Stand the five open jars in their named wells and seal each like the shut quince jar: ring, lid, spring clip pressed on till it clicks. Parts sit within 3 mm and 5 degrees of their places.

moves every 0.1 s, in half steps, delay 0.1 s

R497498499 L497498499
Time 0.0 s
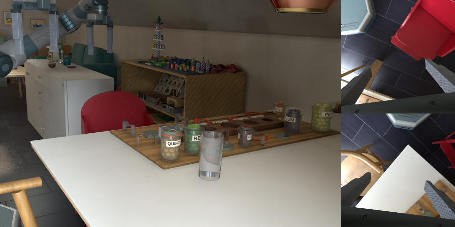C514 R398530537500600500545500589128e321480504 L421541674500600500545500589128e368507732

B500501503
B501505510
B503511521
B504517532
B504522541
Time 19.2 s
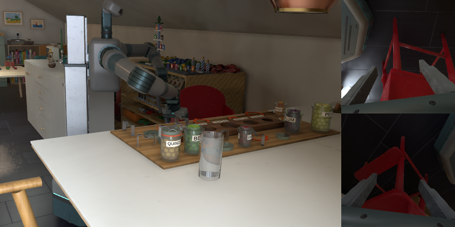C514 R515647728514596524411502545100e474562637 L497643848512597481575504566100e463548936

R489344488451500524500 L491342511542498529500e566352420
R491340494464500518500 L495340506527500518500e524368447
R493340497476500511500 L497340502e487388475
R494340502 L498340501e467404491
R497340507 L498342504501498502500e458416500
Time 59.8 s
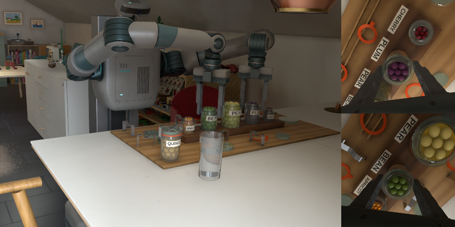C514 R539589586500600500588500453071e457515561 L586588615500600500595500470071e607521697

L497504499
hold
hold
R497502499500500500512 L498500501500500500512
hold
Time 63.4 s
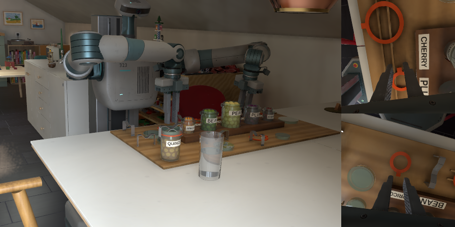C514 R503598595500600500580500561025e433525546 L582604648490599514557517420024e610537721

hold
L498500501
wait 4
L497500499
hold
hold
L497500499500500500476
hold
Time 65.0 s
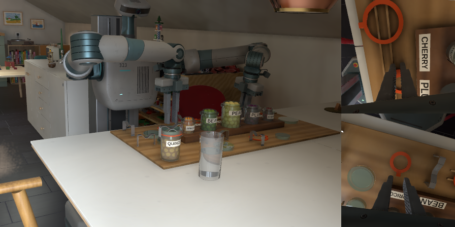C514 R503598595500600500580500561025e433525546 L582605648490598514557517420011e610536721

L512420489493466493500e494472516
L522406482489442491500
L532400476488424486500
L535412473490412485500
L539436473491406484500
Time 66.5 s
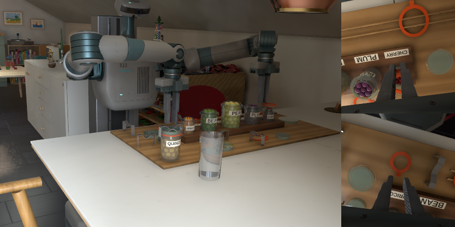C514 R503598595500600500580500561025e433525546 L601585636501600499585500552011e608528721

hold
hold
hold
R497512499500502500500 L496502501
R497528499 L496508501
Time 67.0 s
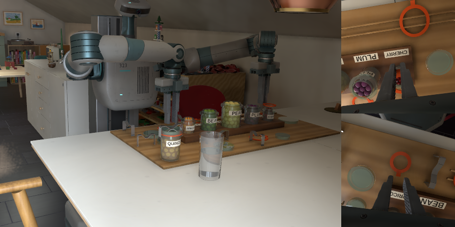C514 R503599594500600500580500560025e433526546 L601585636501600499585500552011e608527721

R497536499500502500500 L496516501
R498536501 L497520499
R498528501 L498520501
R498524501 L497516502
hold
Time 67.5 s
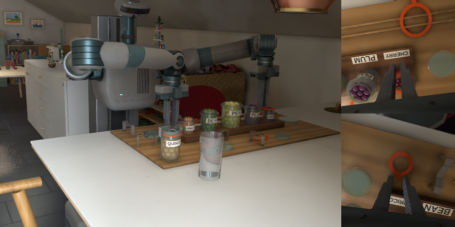C514 R503606594500600500580500560025e434530545 L600589636501600499585500552011e608529721

L497502499
hold
hold
R498502501500500500476 L498500501500500500511
hold
hold
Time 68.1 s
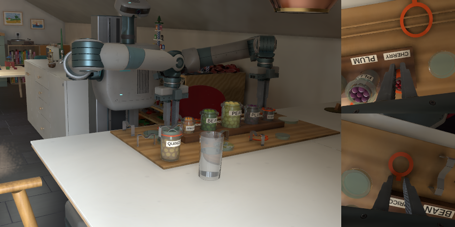C514 R503606594500600500580500560024e434531545 L600590636501600499585500552022e608529721

hold
L497496499
hold
hold
hold
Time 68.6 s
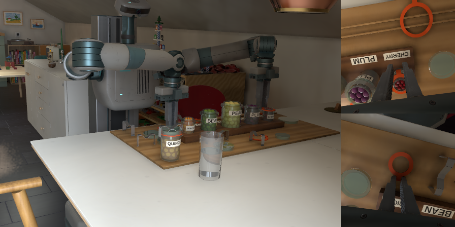C514 R503606595500600500580500560011e434531545 L600590636501600499585500552022e608529721

R497490499500506500500 L498492504500508500500
R499470498500514500500 L496482512500522500500
R502448496500530500500 L495476521500544500503
R504438495500550500500e491452508 L493480532500564500500
R506440491500572500500e495446513 L490490541503582501500
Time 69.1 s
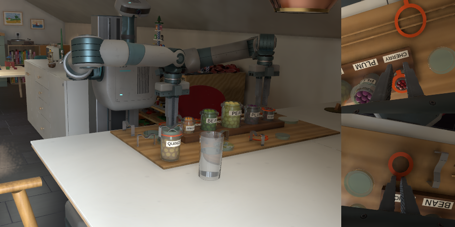C514 R503600594500600500589500546011e434526546 L600587639500600499595500531025e608530724

R509446489500592500500e492446513 L490500548503596501500
R510452486500606500500e496450515 L489508551502604499500
R510458486500612500500e496452515 L489512551502606499500
R510460486499614498500e498452518 L489512551502608499500
R511462488499614498500e499452520 L489512551502608499500
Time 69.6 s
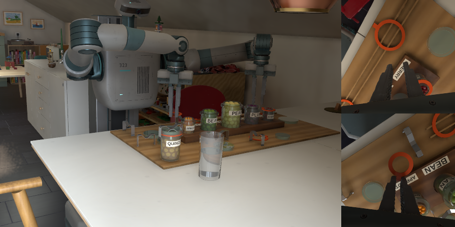C514 R506589591500600500595500470011e432514550 L598589650500600500590500456025e607535733

R513462486499616498500e498452521 L490512553500608500500
R511464485500616500500e499452523 L490512553500608500500
R511464485500614500500e499452523 L490512553500608500500
R510468486500614500500e500454524 L489512551502608499500
R510472486499614498500e501454526 L489512551500608500500
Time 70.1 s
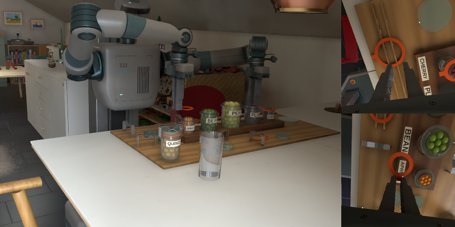C514 R509582588500600500537500407011e431503555 L596592661500600500528499404025e604542744

R510482486499616498500e504458527 L489512551500608500500
R511490485499616498500e505462525 L489510551501608502500
R513502486500616500500e510466525 L489512551502610499500
R513510486500610500500 L490512548502606499500
R510518486500604500500 L491512547500598500500
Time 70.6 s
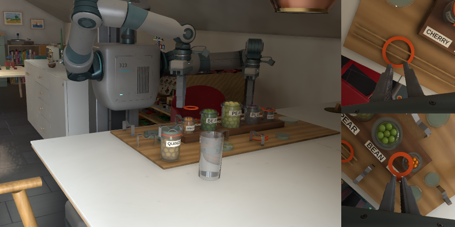C514 R512581584500600500452500412011e433494560 L594595672500600500448500414025e601549754

R506520488499590498500 L491508540500582500500
R506518491499574498500 L493506532500566500500
R504512495500550500500 L495502521502544499500
R501506497500526500500
L498498504500508500500
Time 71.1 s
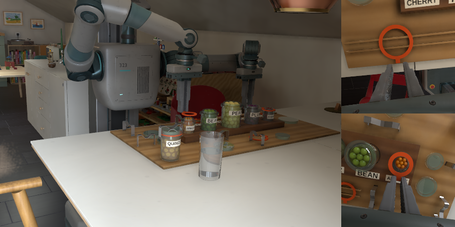C514 R514584583500600500415500447011e435491563 L594597679500600500416500446025e598553760

hold
hold
L497498499500500500500
R498502501 L497506499
R498508501 L496520501500502500500
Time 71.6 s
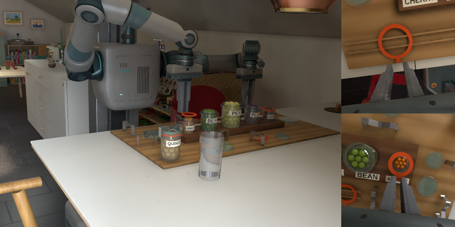C514 R514585583500600500415500448011e435491563 L593597679500600500415500447025e597554760

R498514501500502500500 L497530502
R498518501 L497532502
R498520501 L498530501
R497520502 L497526502
R497514502 L497518499
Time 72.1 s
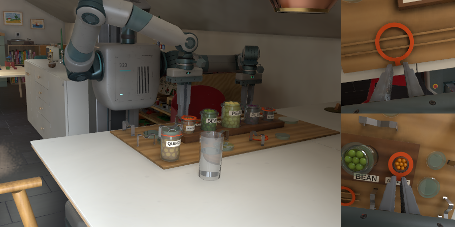C514 R514589583500600500414500449011e436493562 L593604679500600500415500448025e596555762

hold
hold
R497500499
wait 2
R497498499500500500511 L498498501500500500475
hold
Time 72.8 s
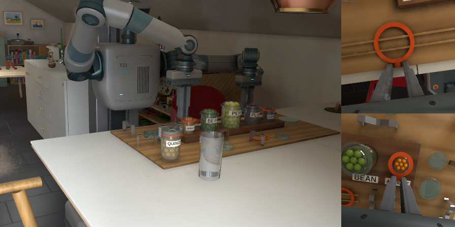C514 R514590583500600500414500448022e436493562 L593605679500600500415500448025e596555762

hold
R498498501
R498492501 L496486501
R498478501 L495468496
R496464498500502500500e492482510 L487450482
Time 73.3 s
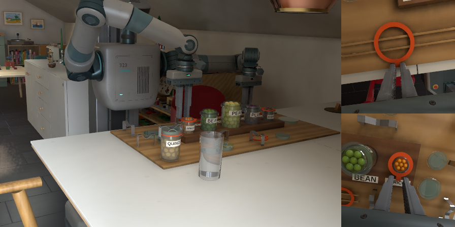C514 R514589583500600500414500448022e436493562 L593603679500600500415500448011e597555761

R492456491500508500500 L475440461
R484462480500520500540 L460434438
R476474465500532500540 L448430417e541424401
R466486451500546500532 L441426404e538410386
R460494438500558500500 L438424400e529400380
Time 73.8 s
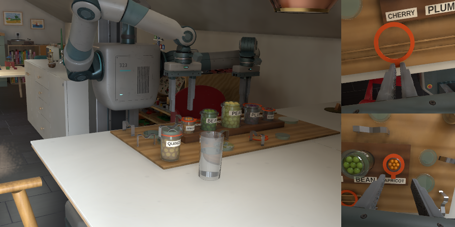C514 R510582577500600500407500464071e430489563 L585589665500600500415500448011e604542744

R456500433499562498500 L437426398
R457504435499560498500 L436430396
R460516442500554500500 L432438391
R466532451500546500500 L430448388e493418366
R472546459500540500500 L428462385e485426362
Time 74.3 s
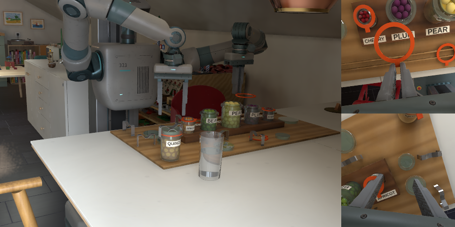C514 R502584563500600501400500507071e421488561 L571575641500600500415500448011e607521716

R476556465500534500500 L428474382e479434364
R481556472498528501500 L431486390e475448372
R482548478498522501500e497536475 L438494400e474462384
R488532486500514500500e493538473 L450504420e478478408
R492516491e494528480 L463516443
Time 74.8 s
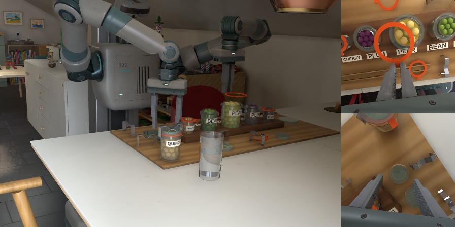C514 R498596557500600501404500528071e420493557 L556572616500600501415500448011e601510689

Re499512491 L477518467
L490514485
hold
hold
hold
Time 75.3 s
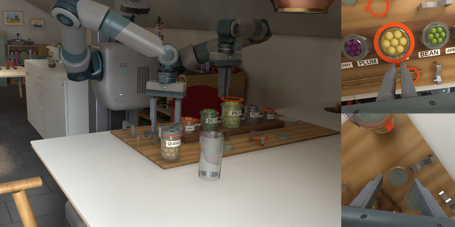C514 R498596557500600501404500529071e420494556 L555575613500600500415500448011e600510684

R499514503 L498504501
R499528503497500499500 L498510501
R499538503 L498518501
R498538501 L498522501
R498532501e506530484 L498520501
R497526499e503532483 L498516501
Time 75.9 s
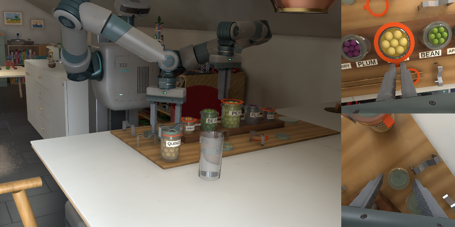C514 R498603557500600500404500529071e422498555 L555578613500600500415500448011e601512684

L498508501
hold
hold
hold
R498500501500500500460 L498500501502500499511
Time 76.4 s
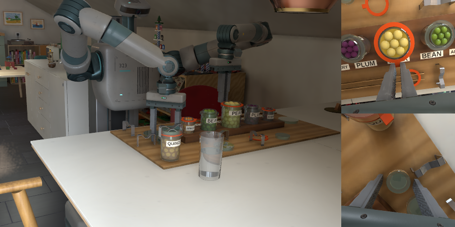C514 R498606557500600500404500529071e422500554 L555580613500600500415500448013e601512684

R498500501500500500460
R498500501500500500460
R498498501500500500490
R499492503500500500490 L497486499
R501480504500500500490 L497468499
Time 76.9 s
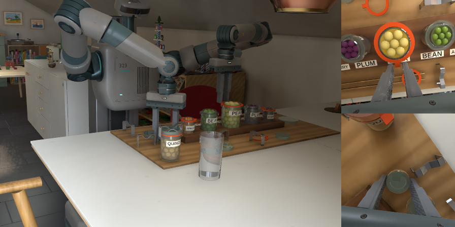C514 R498606557500600500404500529055e422500554 L555580613500600501415500448022e601512683

R505464507 L503454498
R510448510 L513452494500498500500e493480505
R519436516500502500500 L535464483500496500500
R526426523 L559480469500494500500
R534424528 L583492455500490500540
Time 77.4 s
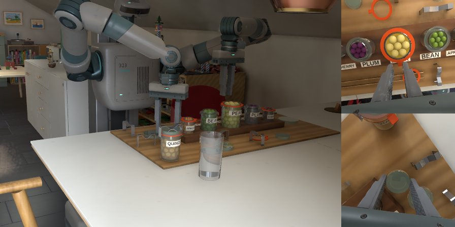C514 R502593560500600500404500530055e422495557 L562572609500600501416500446023e600510684

R536428531500502500500 L601496445499488498540e504518485
R541442535 L607500443499488498535e502518479
R546458539502502499500 L602502447499490498500e500514476
R551476545502502499500 L591518452499490498500e501518473
R551490545 L583538455499490498500
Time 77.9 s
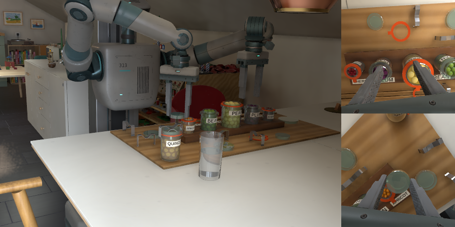C514 R511583567500600500405500531055e430490563 L582573598499600501420500439071e601513680

R546498541499502498500 L581560456499490498500
R537504533 L585576454499490498500
R526504523500502500500 L585582454498492497500
L581580456498492497500e499544457
L570568461498492497500e496534459
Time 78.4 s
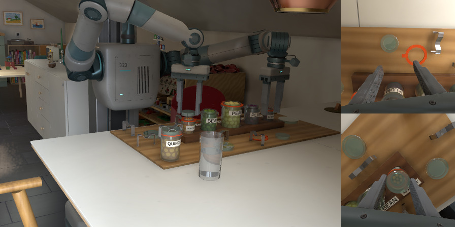C514 R519584574500600500405500532055e438489566 L601589588499600501425500434071e602523673

L556554469
L537534479499496498500
L516518489
hold
hold
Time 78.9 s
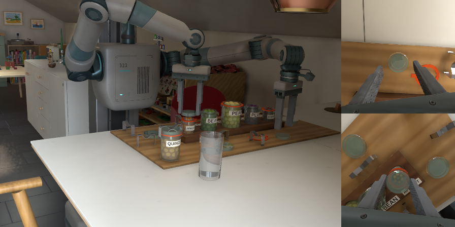C514 R519584574500600500405500532055e438490566 L610597583499600500427500432071e602527668

hold
hold
R498504501 L498512501
R498510501 L497528499
R497516499 L497538499
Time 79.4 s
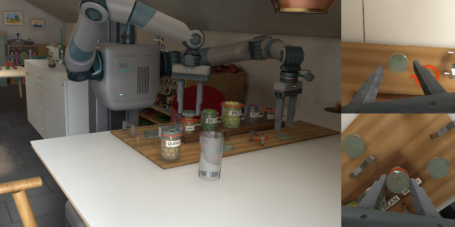C514 R519585574500600500405500532055e439490566 L610599583500600500427500432071e602528668

R497518499 L497536499
R497516499 L498530501
R497514502 L497524502
R498508501499500498500 L497514502
hold
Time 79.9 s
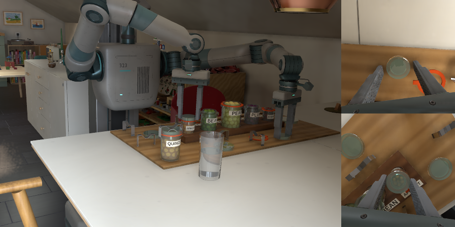C514 R519588574500600500405500532055e439491565 L609606584500600500427500432071e603532668

L497498499
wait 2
R497500499500500500512 L498498501499500498460
L498498501499500498460
L498496501500500500460
R498498501 L498496501500500500490
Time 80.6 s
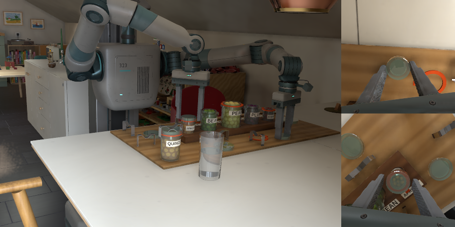C514 R519589574499600500405499532067e440492565 L609606583500600500427500432055e603532669

R498486504 L497488502500500500490
R500464510499496498500 L496474505500498500490
R502448528499490498500 L495458518500494500500
R505444553500480500500 L495450538500488500500e505474528
R511458587500466500500 L493444561502482499500e509468552
